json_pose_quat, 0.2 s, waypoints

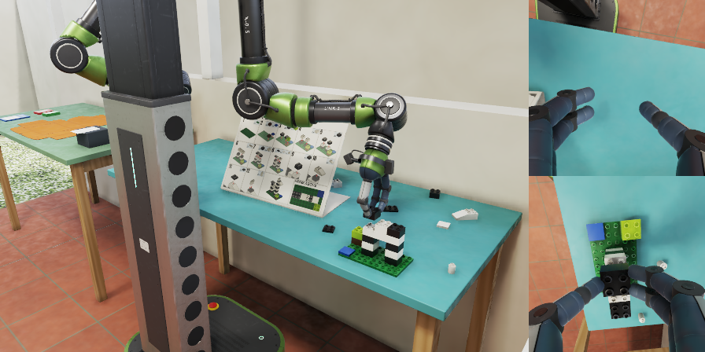R 148 -538 135, 5 0 -100, 100 3 5, 25, tips 0 -22 144, 12 20 146, -12 20 146. L 130 270 153, -1 0 -100, -8 100 0, 50, tips 0 34 145, 12 -33 146, -12 -33 146. Base. Camera -718 -1000 581, 68 65 -35, 68 -73 -2
{"right": {"position": [0.148, -0.538, 0.135], "rotation": [0.017, 0.696, 0.718, 0.016], "gripper": 0.025, "thumb": [0.000, -0.022, 0.144], "index": [0.012, 0.020, 0.146], "middle": [-0.012, 0.020, 0.146]}, "left": {"position": [0.130, 0.270, 0.153], "rotation": [0.003, 0.038, -0.999, -0.001], "gripper": 0.050, "thumb": [0.000, 0.034, 0.145], "index": [0.012, -0.033, 0.146], "middle": [-0.012, -0.033, 0.146]}, "base": [0.000, 0.000, 0.000]}

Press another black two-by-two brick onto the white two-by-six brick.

{"right": {"position": [0.149, -0.537, 0.122], "rotation": [0.020, 0.693, 0.721, 0.015], "gripper": 0.010, "thumb": [0.000, 0.005, 0.133], "index": [0.012, -0.005, 0.135], "middle": [-0.012, -0.004, 0.136]}, "left": {"index": [0.012, -0.033, 0.147], "middle": [-0.012, -0.033, 0.147]}}
